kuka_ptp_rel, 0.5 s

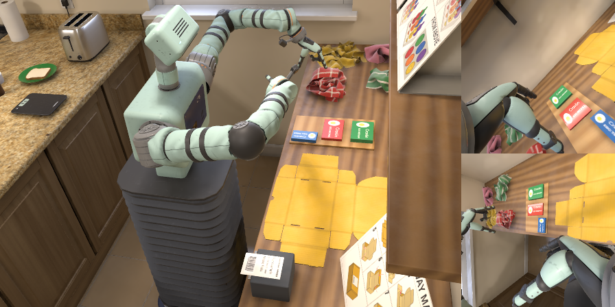R joints 106 39 -83 107 -55 38 -77, 311 165 360, -58 81 -7, 37 18 -91, 61, tips 13 -11 103, 13 89 104, 5 37 63. L joints -11 96 29 118 107 -79 53, 403 421 302, 0 0 -100, -100 0 0, 61, tips 13 11 103, 13 -89 104, 5 -36 63. Torso joints 314. Base. Camera 590 -1094 1162, -27 72 -64, 96 26 -11

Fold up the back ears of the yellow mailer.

R: PTP_REL {A1 -18.82, A2 1.11, A3 11.38, A4 -4.86, A5 50.39, A6 -35.62, A7 14.51}
L: PTP_REL {A1 -0.07, A2 -0.08, A3 0.16, A4 0.00, A5 0.05, A6 -0.11, A7 -0.01}
